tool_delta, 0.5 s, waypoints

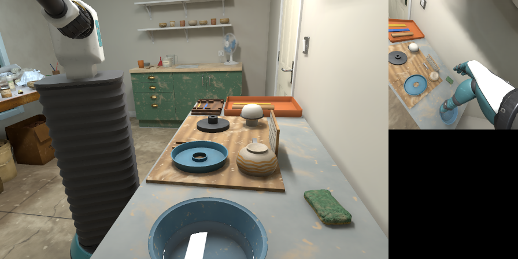R -67 -181 650, 0 100 0, 98 0 22, 96, tips 15 -12 123, 21 106 124, 4 106 125, -13 107 122, -28 104 102. Base. Camera 412, -2 36 93, 100 5 0

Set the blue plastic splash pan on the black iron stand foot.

R482560678509496448500
